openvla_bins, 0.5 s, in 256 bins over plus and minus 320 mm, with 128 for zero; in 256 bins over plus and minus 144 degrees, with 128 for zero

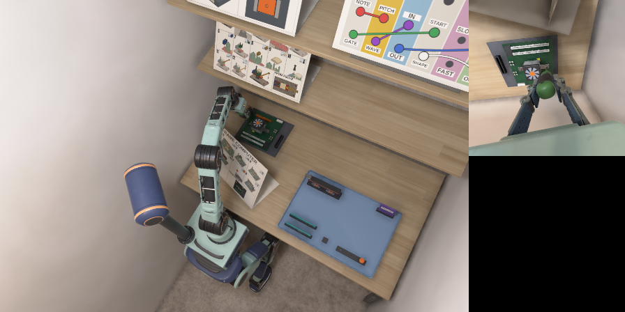R 45 -217 1889, 29 20 94, -90 -27 34, 31. Base. Camera 1800, -19 -41 -89

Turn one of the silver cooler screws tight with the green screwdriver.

128 127 129 128 128 128 45 128 128 128
